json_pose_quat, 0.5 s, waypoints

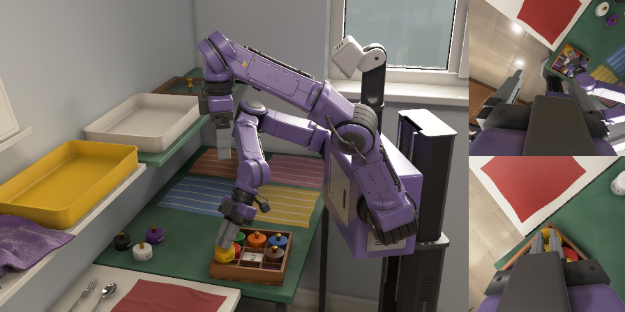R 472 79 880, 47 33 -82, 58 -81 0, 14. L 474 215 1231, 0 0 -100, 0 -100 0, 94. Base. Camera 557 1340 1709, -9 -91 -41, -99 11 -3
{"right": {"position": [0.472, 0.079, 0.880], "rotation": [0.091, -0.908, -0.291, -0.286], "gripper": 0.014}, "left": {"position": [0.474, 0.215, 1.231], "rotation": [0.000, 1.000, 0.000, 0.000], "gripper": 0.094}, "base": [0.000, 0.000, 0.000]}

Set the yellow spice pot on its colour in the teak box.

{"right": {"position": [0.472, 0.078, 0.866], "gripper": 0.000}, "base": [0.000, 0.000, 0.001]}
